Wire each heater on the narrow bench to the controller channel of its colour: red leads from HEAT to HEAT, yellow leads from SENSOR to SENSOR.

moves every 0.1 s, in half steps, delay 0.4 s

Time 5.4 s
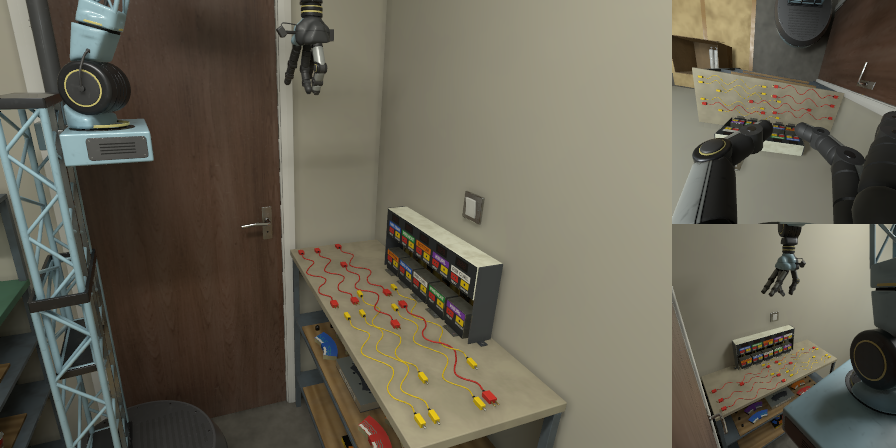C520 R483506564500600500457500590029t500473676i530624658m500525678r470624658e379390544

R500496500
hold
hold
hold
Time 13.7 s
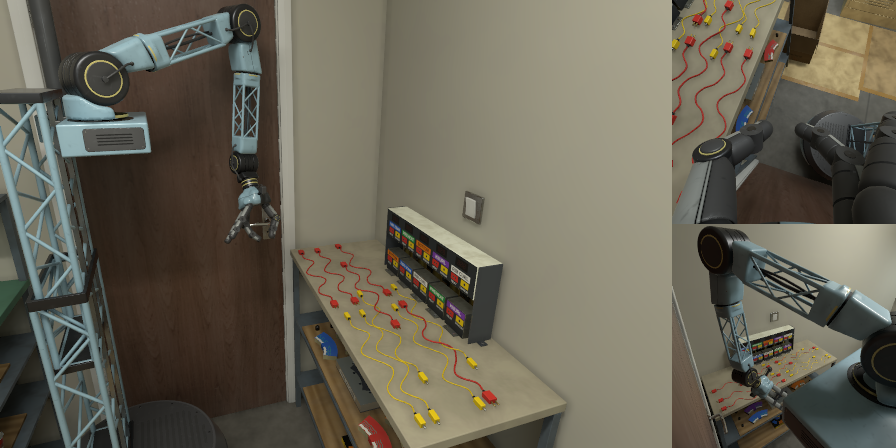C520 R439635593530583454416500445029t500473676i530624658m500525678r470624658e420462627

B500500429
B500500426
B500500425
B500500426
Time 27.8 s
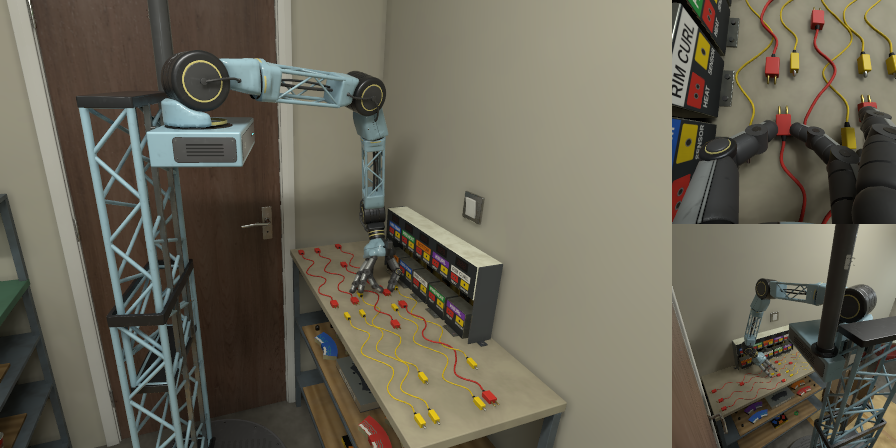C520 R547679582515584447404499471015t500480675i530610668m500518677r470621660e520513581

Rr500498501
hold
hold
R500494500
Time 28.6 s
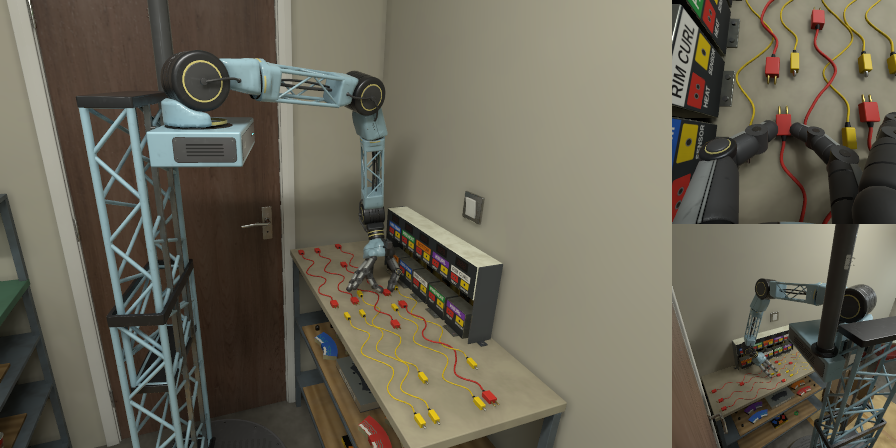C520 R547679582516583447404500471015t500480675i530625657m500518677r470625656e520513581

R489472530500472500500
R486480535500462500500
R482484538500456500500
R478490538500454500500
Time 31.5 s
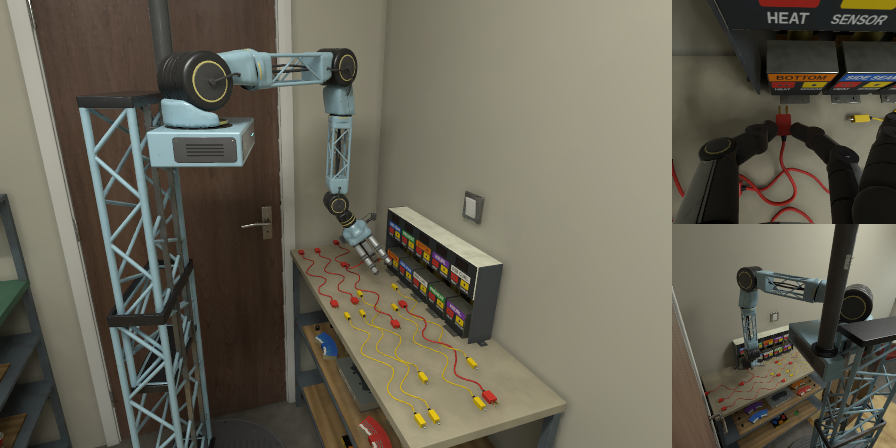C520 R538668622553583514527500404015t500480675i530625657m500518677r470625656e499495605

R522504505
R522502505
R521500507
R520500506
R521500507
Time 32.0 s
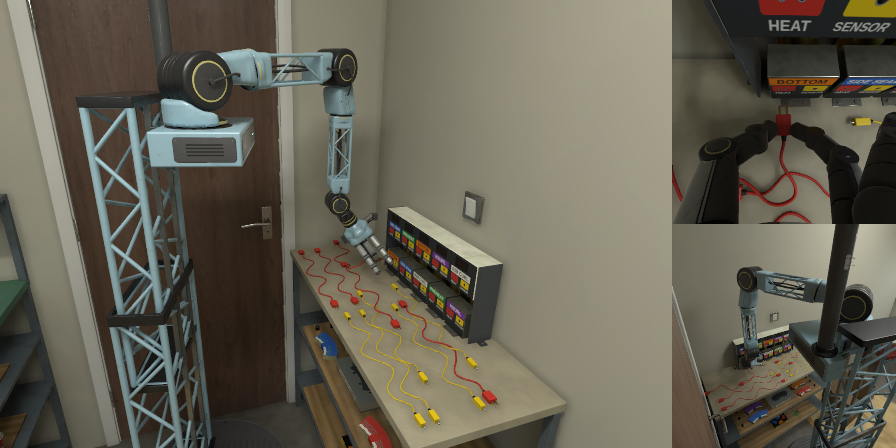C520 R541668623553583514526500404015t500480675i530625657m500518677r470625656e500495605

R523500508
R520500506
R519500508
R523502508e499508502
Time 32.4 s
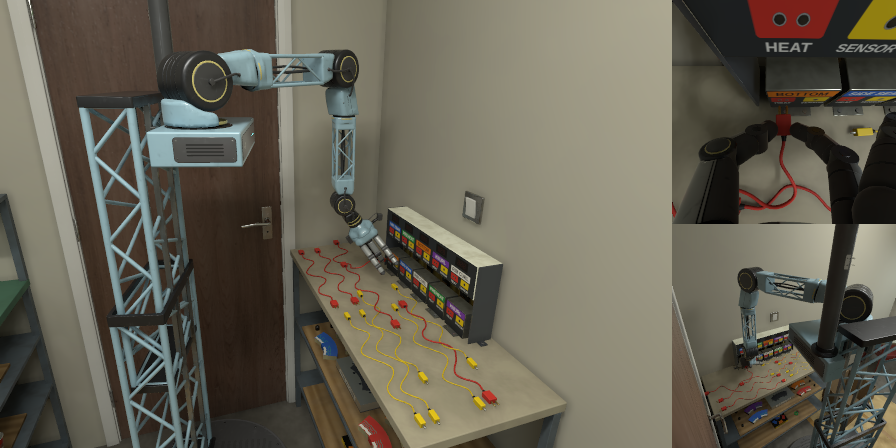C520 R545668624553583514527500404015t500480675i530625657m500518677r470625656e500496604

R523504508e499508502
R527502510501498498500e504508497
R528504511e504510497
R527504510e504508497
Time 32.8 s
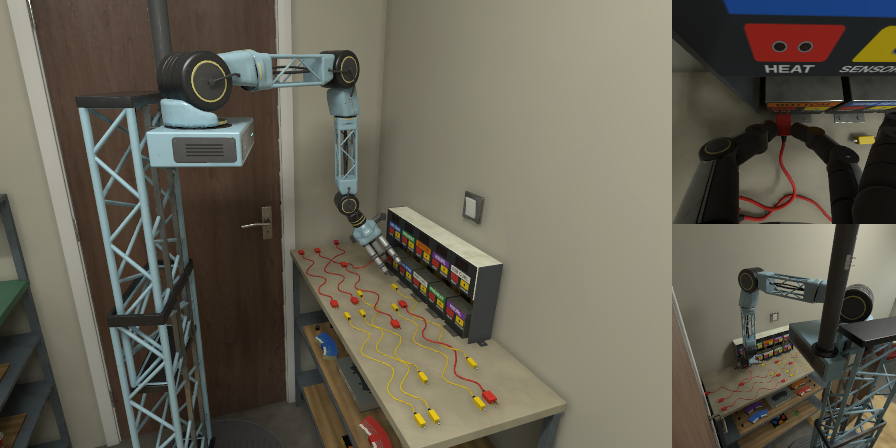C520 R548668626553584514526500404015t500480675i530625657m500518677r470625656e501496603

Re500504500
R520504506
hold
hold
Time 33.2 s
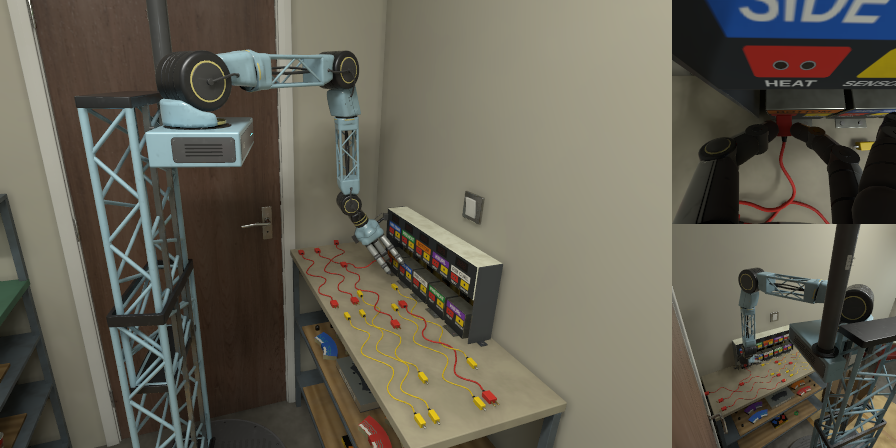C520 R550669627553584515527500404015t500481674i530625657m500519676r470625656e501497603

R514502503
R508500502
R503500499
R498500499
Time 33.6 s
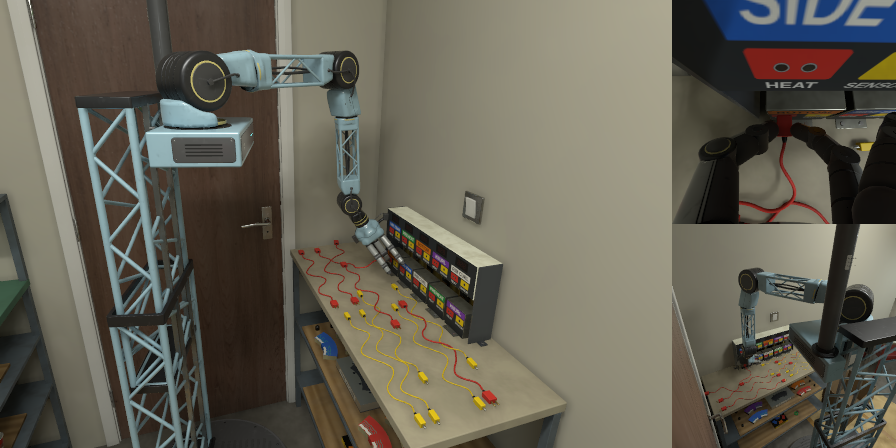C520 R550669627552584515527500404015t500481674i530625657m500519676r470625656e501497603

R496500498
hold
R496500498
hold
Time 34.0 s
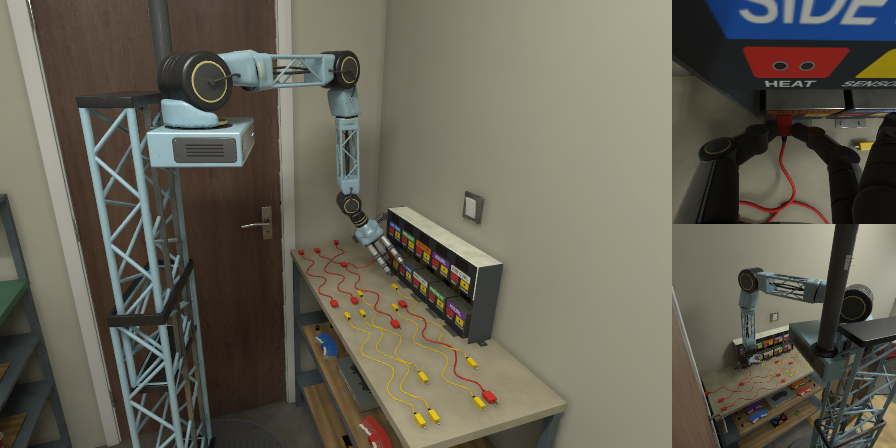C520 R550668626553583515527500404015t500480674i530625657m500518676r470625656e501497603

hold
Rt500490500i500502498m500508500r500500501
Rt500485500m500507499
Rt500486499r500501500
Rt500490500m500507500
Rt500500501i500502498m500502502
Rt500504501m500500502r500501499
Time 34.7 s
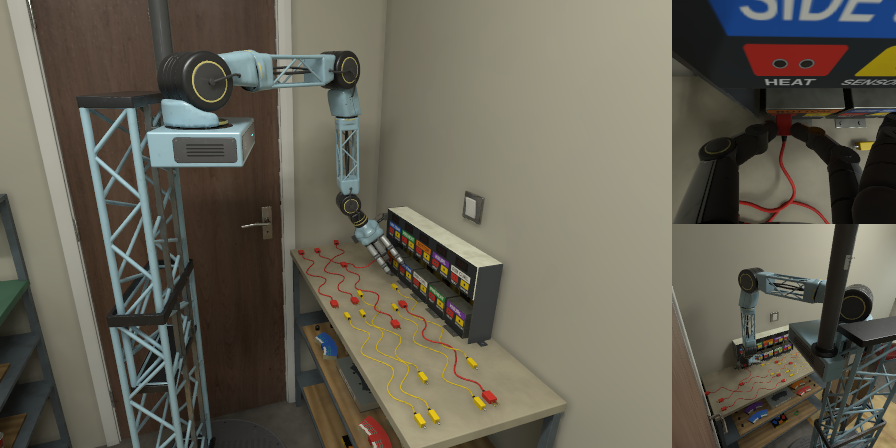C520 R550668626553583515527500404019t500478674i530625656m500520676r470626655e501497603

Rm500498502r500502498
Rt500503501
hold
hold
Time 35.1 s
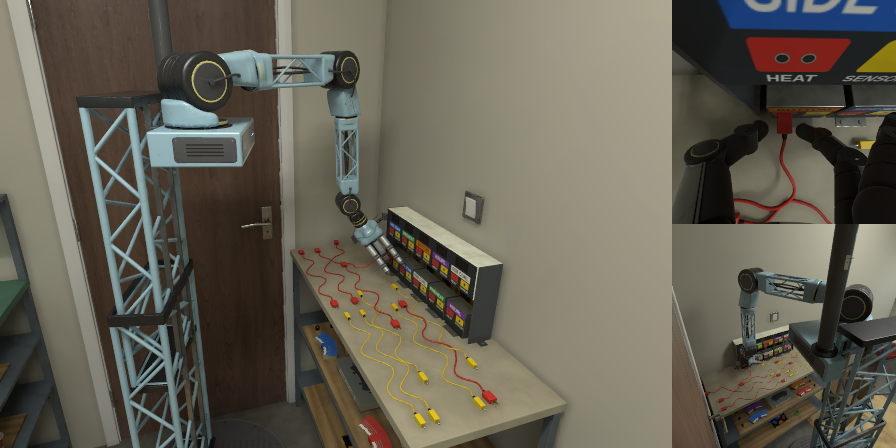C520 R549669626553583515527500404037t500467674i530625656m500527676r470625656e501497603

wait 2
R493490496t500503500i500499500m500497500r500499501
R486482493t500505500m500496500
R481478490t500505500m500497500
R475478487t500506498i500502499m500490497r500498501
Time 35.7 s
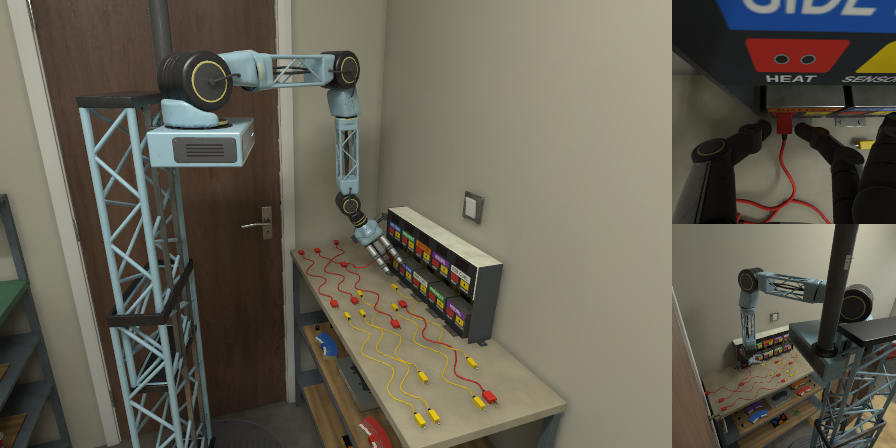C520 R549669626553583515527500404031t500471676i530625656m500525678r470626656e501497603

R476478485t500501500i500505496m500499500r500499500
R476480485t500501500r500501499
R475482482
R476484481
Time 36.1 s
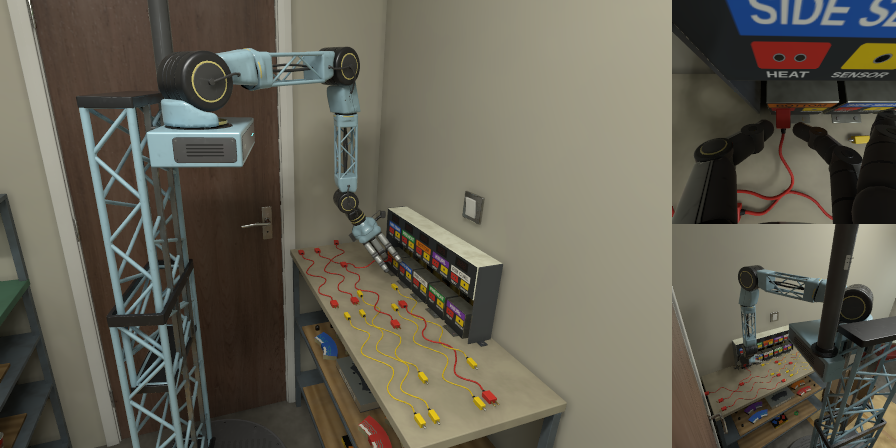C520 R546665625553583515527500404023t500475676i530620661m500522678r470625657e501492603

R475484478498496499500e495480502
R476486476496490500500m500501500
R475488478494480499500
R476488476489474499500
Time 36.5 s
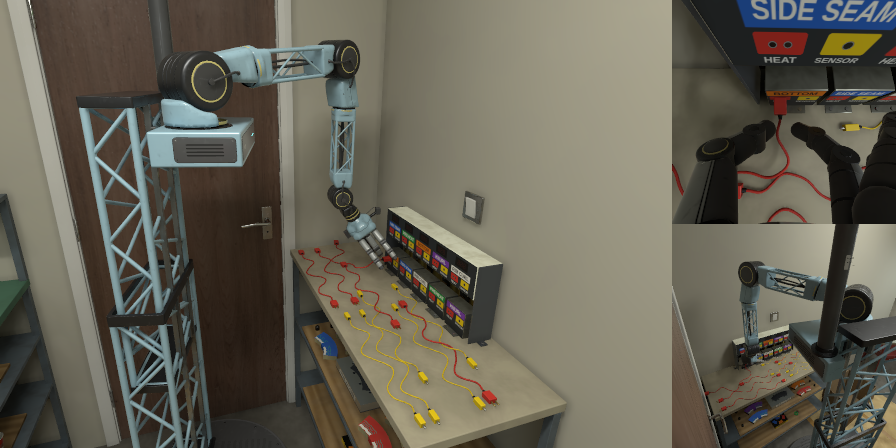C520 R541661621553583515527500404020t500477675i530624657m500520678r470625656e501487602

R478488473486466497500
R477488474484458496500
R478490473482454495500
R479492471482452495500e489492508
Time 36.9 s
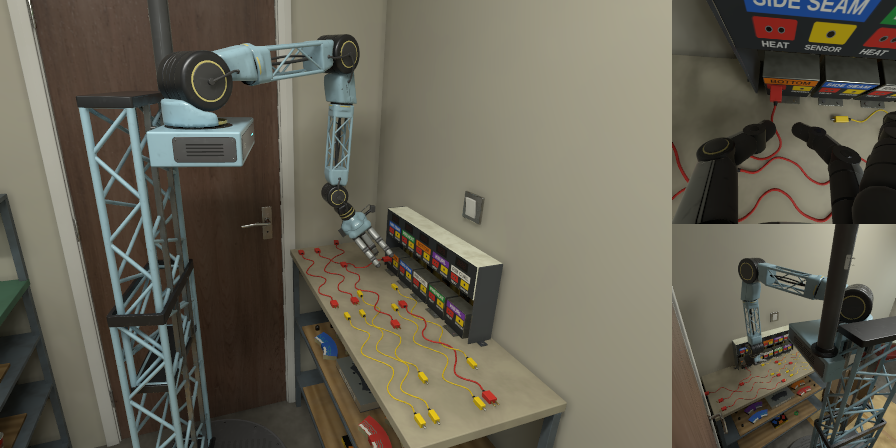C520 R536658617552583517535497406021t500477676i530625657m500521678r470625656e500485602

R480492469482450495500e489498508
R482492470483448493500e487494511
R484492471484448492500e491500509
R483494468482450491500e491502509
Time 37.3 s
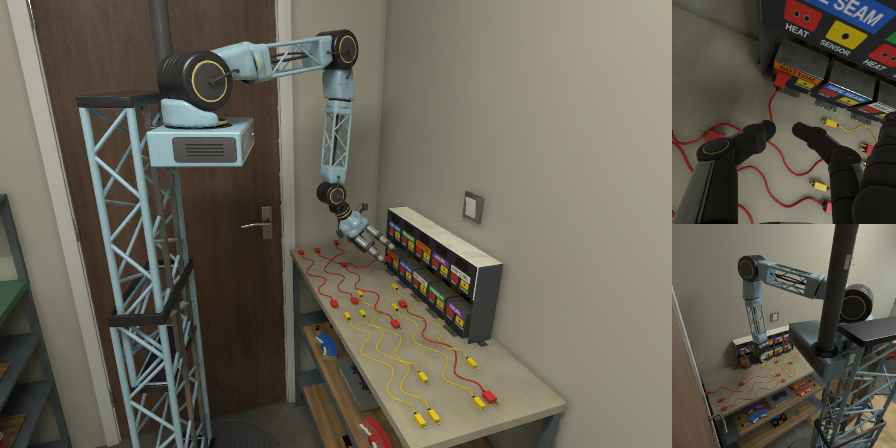C520 R531655611549584522561485422021t500477676i530625657m500521678r470625656e499482603

R486494467482450491500e487504511
R486494467484450492500e486506513
R486494467485450490500e485510515
R488494467485450490500e486516513
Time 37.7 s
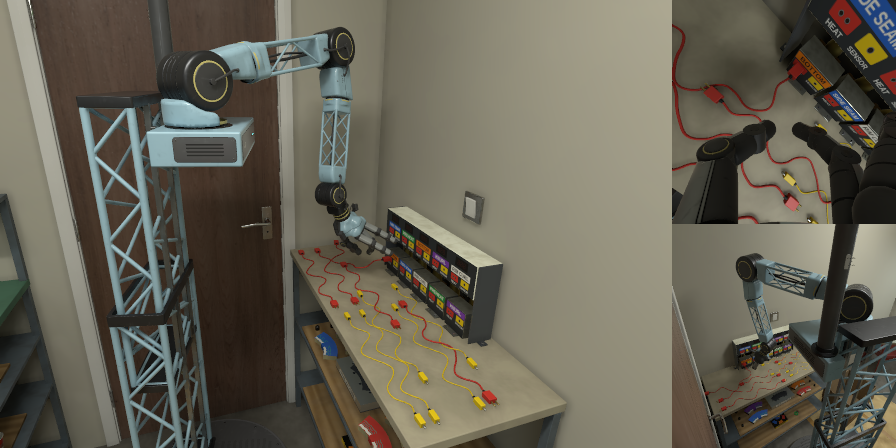C520 R527653604543585530586471458021t500477676i530625657m500521678r470625656e496481605

R489496465485450490500e485516515
R492496464485450490500e485518515
R494496465488450489500e484524517
R495496466489448487500e483528518
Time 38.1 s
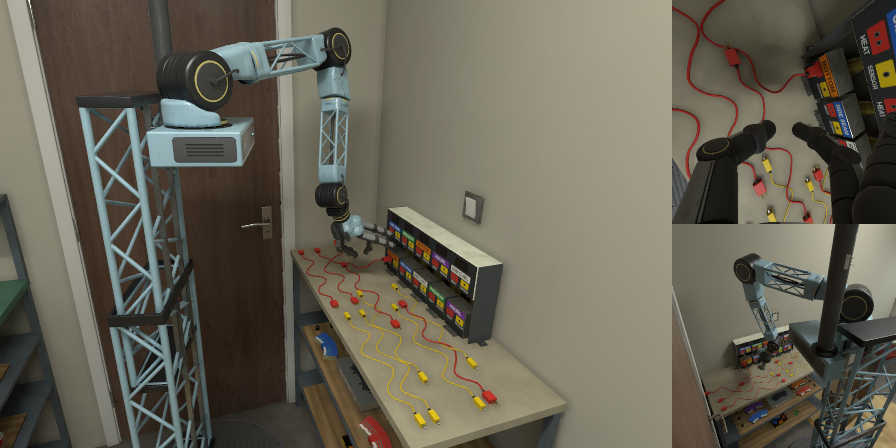C520 R524652598538586534592463492021t500477676i530625657m500521678r470625656e493482608

R496496464489448487500e483528518
R499496463489450487500e484530517
R499498463489450487500e486538513
R502496467490454488500e486534513
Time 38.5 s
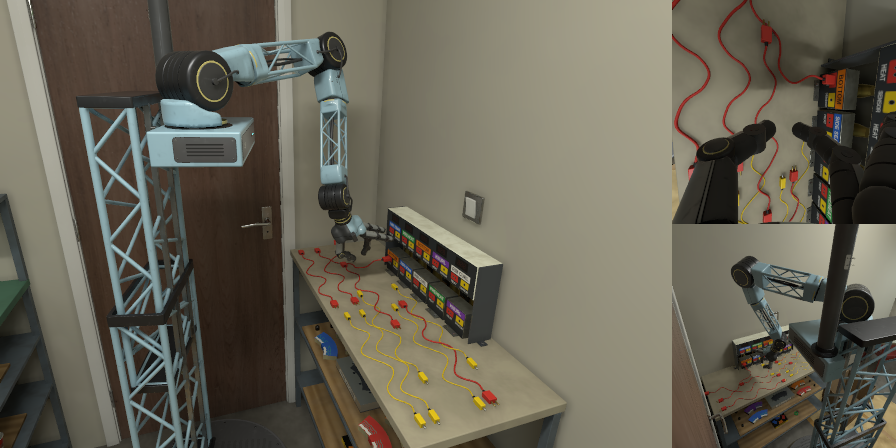C520 R522651590530587539582456536021t500477676i530625657m500521678r470625656e489488612

R502498479495472493500
R501500494499490497500
hold
hold
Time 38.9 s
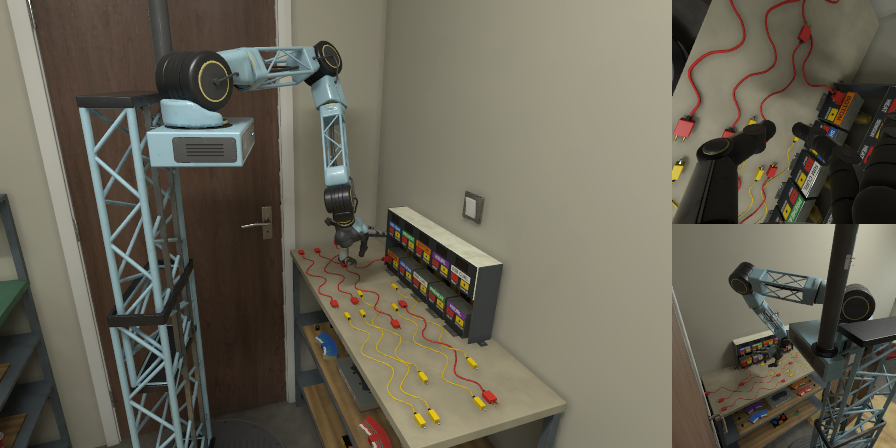C520 R521651582523588542557453568021t500477676i530625657m500521678r470625656e486495615

R504498484495480493500
R507498470491458486500
R510498464491448486500e487546511
R513498466493448487500e488550510
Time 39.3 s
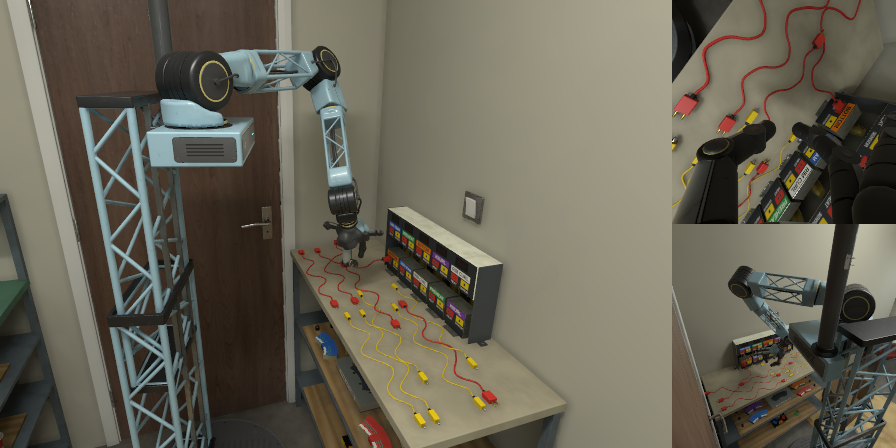C520 R521650580521588543550453573021t500477676i530625657m500521678r470625656e486496616

R515498467494448486500e493550505
R516500465494448486500e494552503
R520502467494448486500
R520500470495448484500
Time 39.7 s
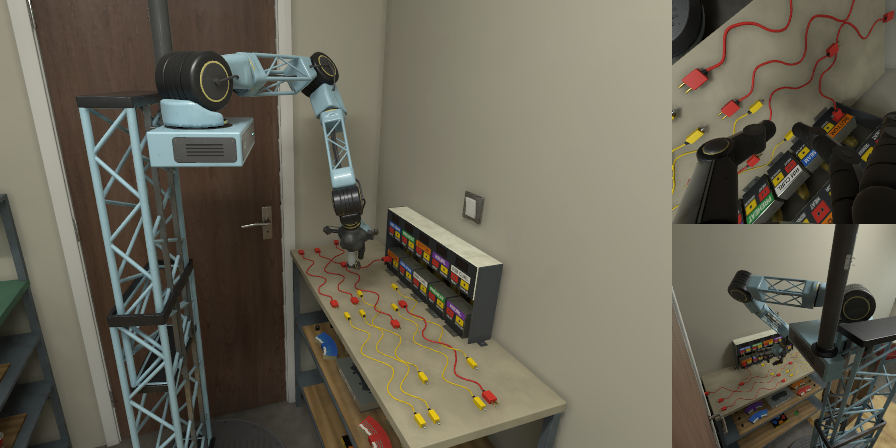C520 R523650574516589543521454587021t500477676i530625657m500521678r470625656e483505618

R524500472495450484500e495552497
R524502472495450484500e492554498
R525504475497448485500e497554494
R527504476497448485500e501550489
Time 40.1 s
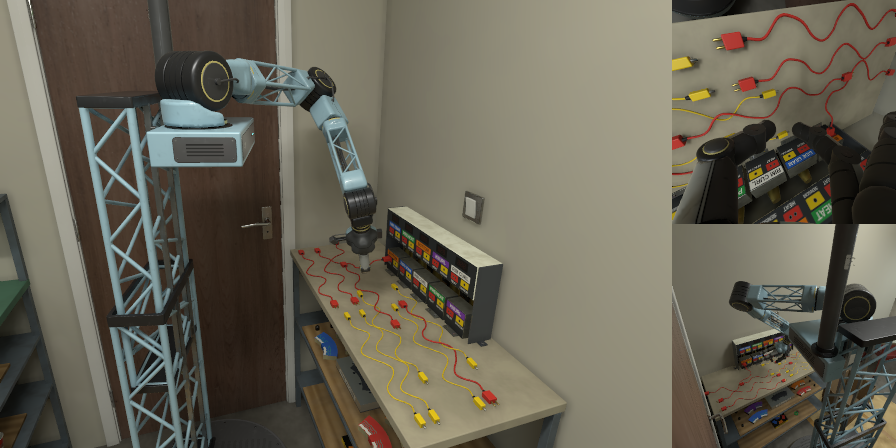C520 R527650567508589544480458589021t500477676i530625657m500521678r470625656e482517617

R528504477497450485500e499552488
R529506479499450486500e503548486
R528508481499448486500e526520477
R531508480499448484500e530508477
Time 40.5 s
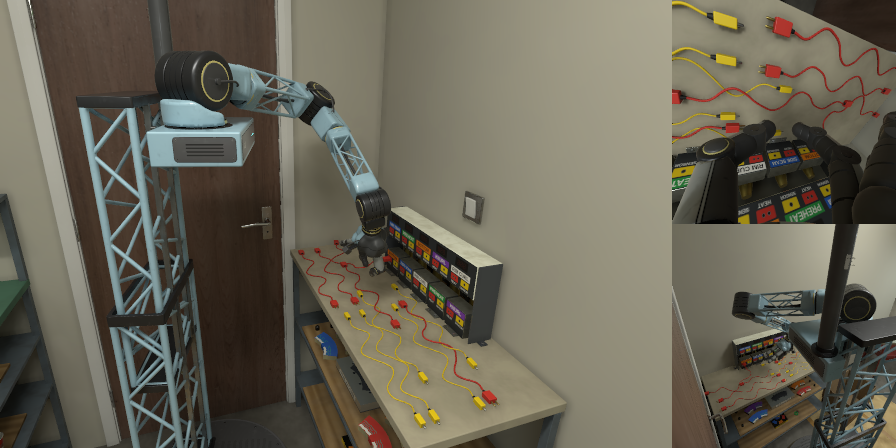C520 R531650562502590543447465577021t500477676i530625657m500521678r470625656e481526617

R533508481501448485500e525514479
R529512484501448485500e531506476
R530514486501450485500e525510479
R530516486501450485500e522508480
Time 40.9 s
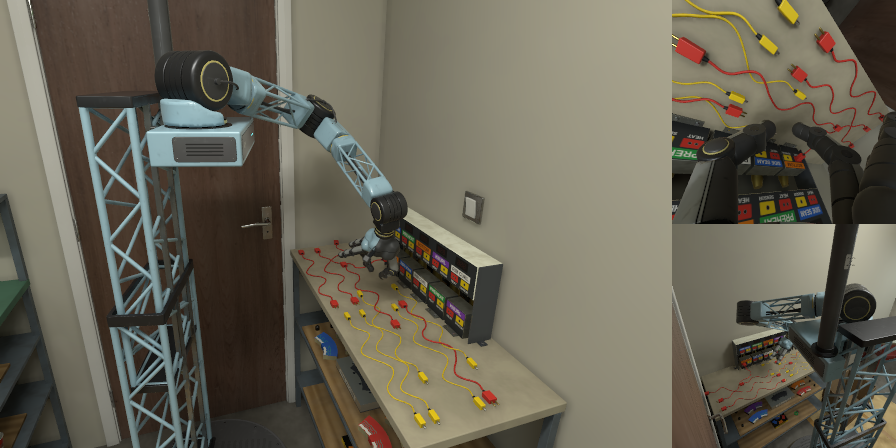C520 R538652557495591541415474546021t500477676i530625657m500521678r470625656e485534612

R527518487500448487500e525504479
R527520492501448485500e519510481
R524524493502452488500e522506480
R522526493502456488500e522504480
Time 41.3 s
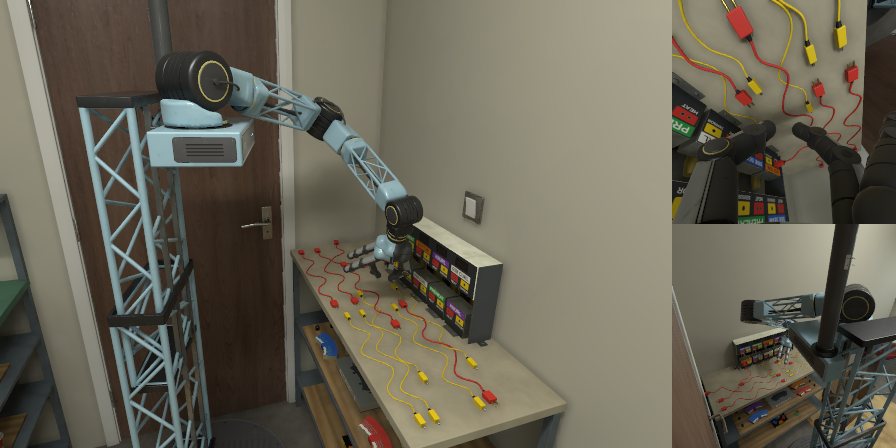C520 R544654554490591539402483514021t500477676i530625657m500521678r470625656e490536608

R519528494503464490500e514514482
R514530496502474492500e514512482
R508530498500484496500e518500483
R505526498499490497500e516496486
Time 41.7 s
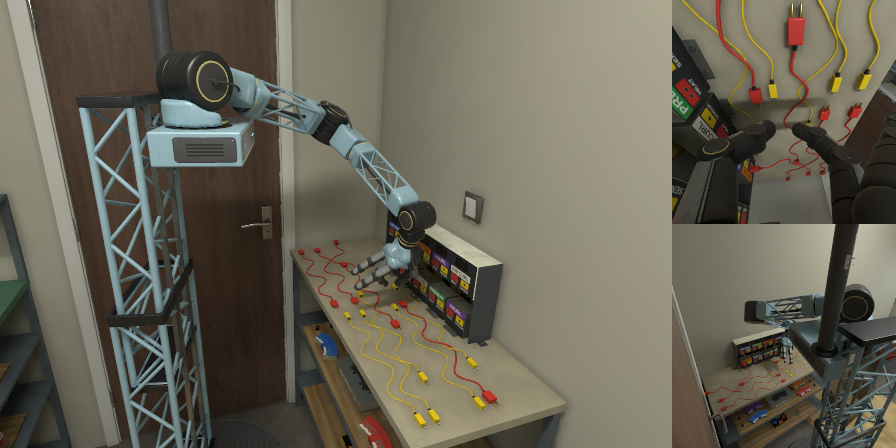C520 R549659552484592536403493475021t500477676i530625657m500521678r470625656e495538603

R503518499
R500510500
R498506499
R500504500
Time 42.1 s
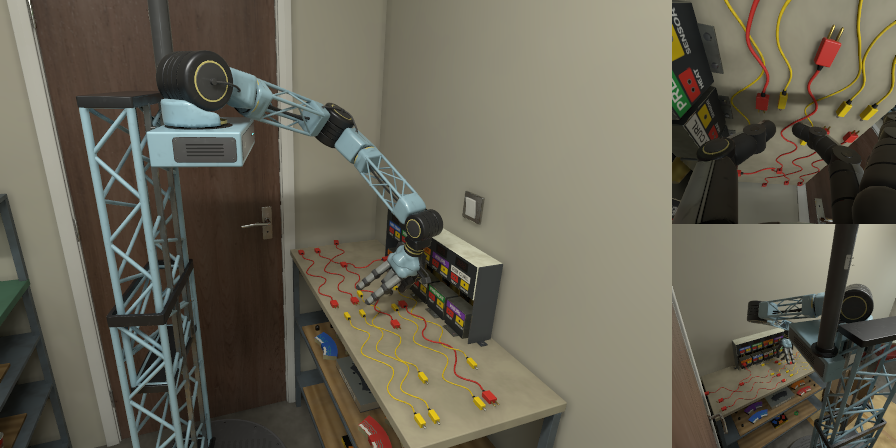C520 R553666551482593533411499454021t500477676i530625657m500521678r470625656e500540599

R501502498
hold
hold
R500500500
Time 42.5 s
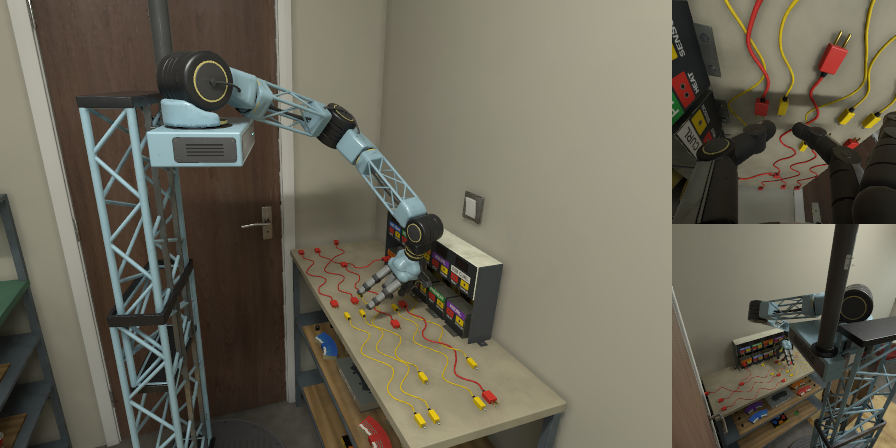C520 R553668551482593533412500453021t500477676i530625657m500521678r470625656e500540598

R500502500
R497508496
R494516494
R494522494e507506490
R497522496501498498500e514498487
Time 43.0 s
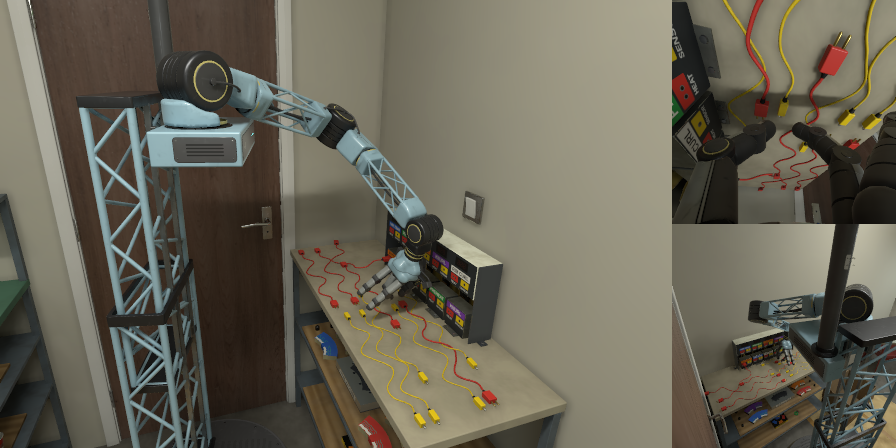C520 R553669551482593533412500453021t500477676i530625657m500521678r470625656e500540598

R498518499e515492488
R500514500500500500500e515490490
R500508500e507494495
Re504498497
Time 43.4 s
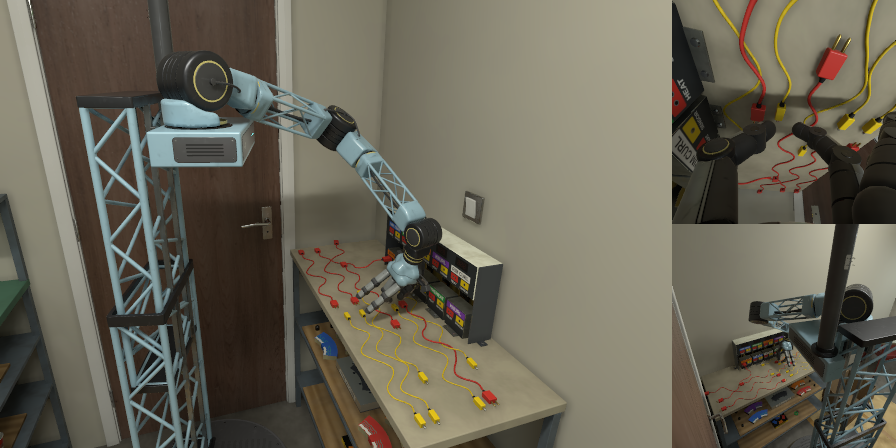C520 R552673550482593533412500453021t500477676i530625657m500521678r470625656e501541596

R498500499
hold
R500500500
hold
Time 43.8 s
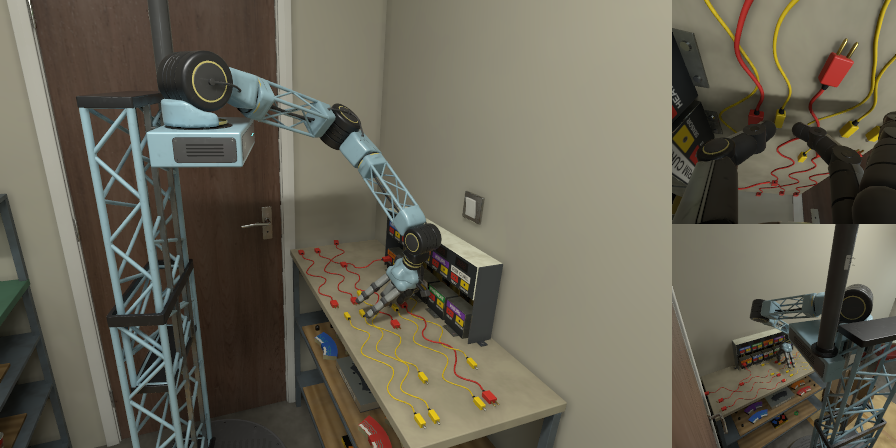C520 R552675550482593533412500453021t500477676i530625657m500521678r470625656e503540595

R500502500
R500508500
R500510500
R500512500
R500512500
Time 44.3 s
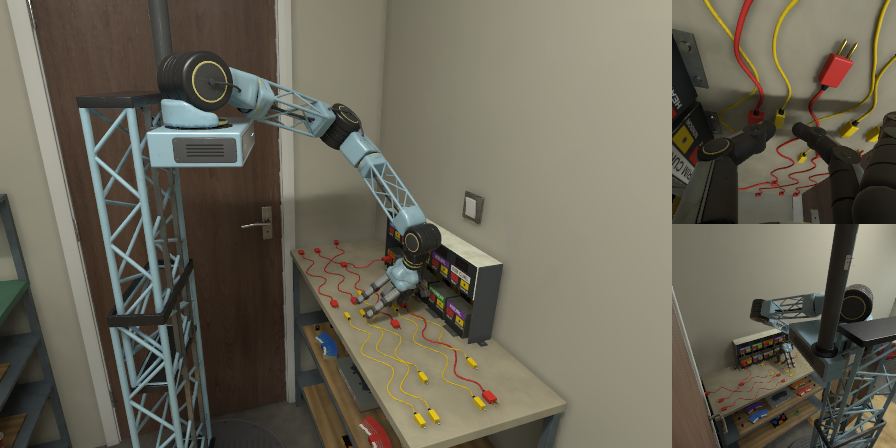C520 R552675550482593533412500453021t500477676i530625657m500521678r470625656e503540595

R498512499
R498510499
R500510500
R500500500t500499501
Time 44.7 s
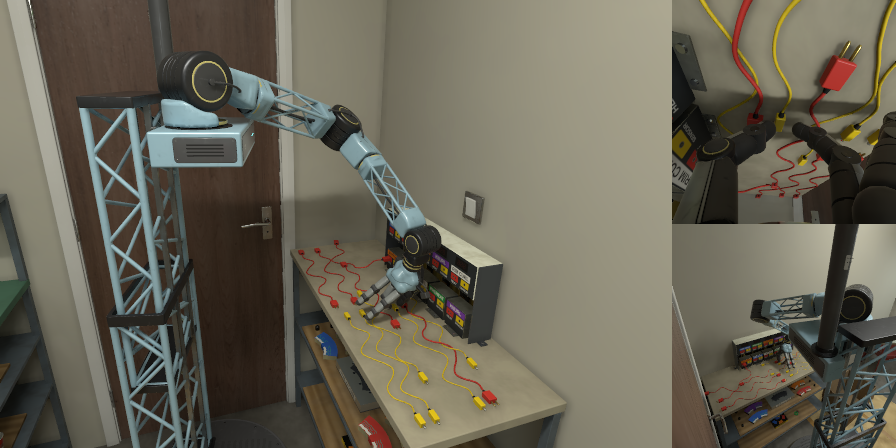C520 R552677550482593533412500453021t500477676i530625657m500521678r470625656e503541594

hold
hold
hold
hold
